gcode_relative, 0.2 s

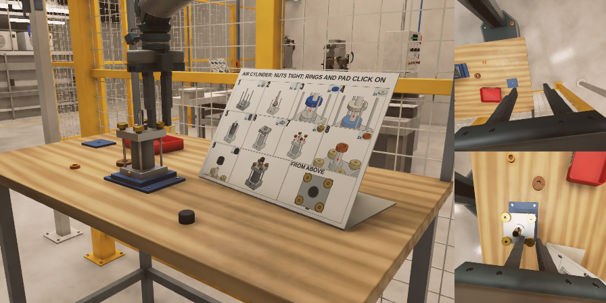R 516 -259 986, 0 0 -100, 99 -13 0, 31. L 560 382 1296, -1 0 -100, -1 100 0, 70. Base. Camera -100 -953 1140, 76 60 -24, 62 -79 -1

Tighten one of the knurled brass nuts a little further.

T1 G91 G1 X-0.1 Y0.3 Z-0.2
